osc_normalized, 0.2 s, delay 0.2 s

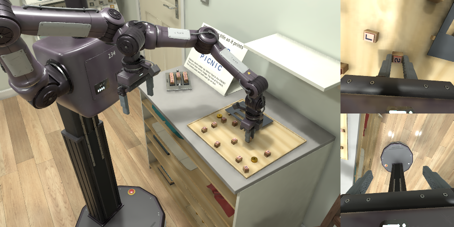R 306 -29 426, 0 0 -100, 0 -100 0, 110. L 536 425 32, 0 1 -100, 17 98 1, 23. Base. Camera 887 -610 1004, -48 62 -62, 81 59 -4

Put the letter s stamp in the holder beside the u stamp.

[0.000, 0.000, 0.000, 0.000, 0.000, 0.000, -1.00, -0.001, -0.003, 0.064, 0.000, 0.000, 0.000, 0.73, 0.000, 0.000, 0.000]
